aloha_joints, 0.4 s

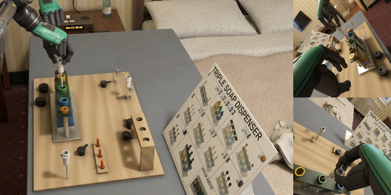R joints 140 19 -99 104 85 -88 93, 493 25 235, 5 -3 -100, 98 -17 6, 13, tips 15 34 125, 24 60 125, 6 63 126, -10 41 61, -22 40 55. L joints 136 82 -110 100 143 -73 -66, 476 278 204, 13 -28 -95, -15 94 -30, 28, tips 15 -25 124, 24 -68 125, 7 -68 125, -10 -40 66, -21 -39 60. Torso joints 170. Base. Camera 483 -1174 902, 20 80 -56, 98 -22 4
[2.374, 1.425, -1.924, 1.746, 2.501, -1.266, -1.157, 0.29, 0.015, -0.025, 0.124, 0.024, -0.068, 0.125, 0.007, -0.068, 0.125, -0.010, -0.040, 0.066, -0.021, -0.039, 0.060, 2.444, 0.327, -1.723, 1.812, 1.481, -1.544, 1.620, 0.13, 0.015, 0.034, 0.125, 0.024, 0.060, 0.125, 0.006, 0.063, 0.126, -0.010, 0.041, 0.061, -0.022, 0.040, 0.055, 0.170, 0.000, 0.000, 0.000]

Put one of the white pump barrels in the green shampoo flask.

[2.374, 1.426, -1.924, 1.747, 2.501, -1.265, -1.157, 0.29, 0.015, -0.025, 0.124, 0.024, -0.068, 0.125, 0.007, -0.068, 0.125, -0.010, -0.040, 0.066, -0.021, -0.039, 0.060, 2.389, 0.316, -1.797, 1.857, 1.437, -1.486, 1.680, 0.00, 0.014, 0.039, 0.123, 0.023, 0.058, 0.125, 0.006, 0.059, 0.124, -0.010, 0.041, 0.061, -0.021, 0.040, 0.055, 0.170, 0.000, 0.000, 0.000]
